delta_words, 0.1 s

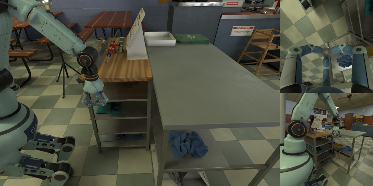R -219 498 633, 0 100 1, 82 0 57, 28, tips 0 -20 133, 20 11 132, -20 11 132. Base. Camera 1332, 0 56 83, 100 0 0

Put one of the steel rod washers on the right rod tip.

R right 1 up 20 close 15t500502499i496499498m504499498 B500500500
